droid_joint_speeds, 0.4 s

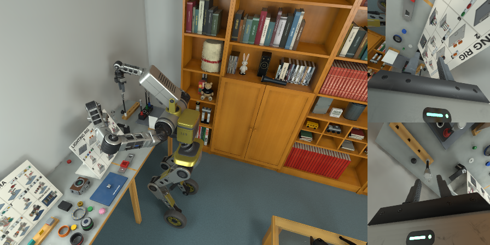R joints 109 20 -100 35 -76 103 135, 596 -248 298, -1 1 -100, -86 50 1, 40. L joints 129 57 -110 99 -57 82 -31, 442 224 314, 11 -33 -94, 95 32 0, 45. Torso joints 324. Base. Camera -389 1094 1227, 24 -75 -62, -94 -33 3

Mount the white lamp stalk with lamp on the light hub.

[-0.02, -0.02, 0.00, -0.04, -0.01, -0.01, -0.02, 0.64, 0.00, 0.00, 0.00, 0.00, 0.00, 0.00, 0.00, 0.59, 0.000, 0.000, 0.000, 0.000]
